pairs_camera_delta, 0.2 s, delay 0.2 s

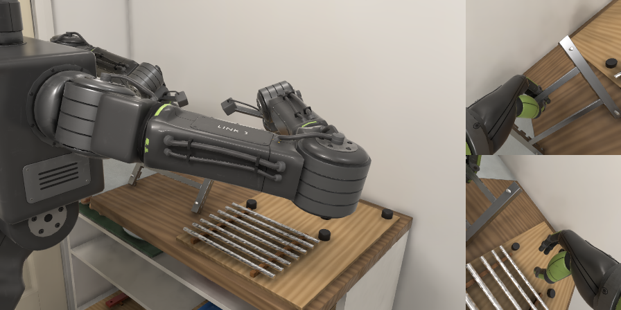R 94 44 988, -4 93 37, 31 -34 89, 36, tips 15 21 124, 24 72 125, 7 73 125, -10 40 66, -22 39 60. L -129 -8 1134, -5 93 35, -65 24 -72, 0, tips 15 -53 119, 23 -52 125, 5 -40 118, -10 -43 56, -22 -42 51. Base. Camera 524, 4 -93 -37

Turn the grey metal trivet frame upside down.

R: position x=+0 y=+0 z=-1 grip=+1 thumb thumb_x=+0 thumb_y=+0 thumb_z=+0 index index_x=+0 index_y=+0 index_z=+0 middle middle_x=+0 middle_y=-1 middle_z=+0 ring ring_x=+0 ring_y=+0 ring_z=+0 little little_x=+0 little_y=+0 little_z=+0 | L: position x=+26 y=+39 z=+49 rotation rx=+0.1 ry=+0.1 rz=-0.4 thumb thumb_x=+5 thumb_y=-22 thumb_z=-14 index index_x=-5 index_y=+20 index_z=-10 middle middle_x=+0 middle_y=+4 middle_z=-3 ring ring_x=+0 ring_y=+0 ring_z=-1 little little_x=+1 little_y=+1 little_z=+1 | base forward=+0 left=+0 turn_left=+0.0
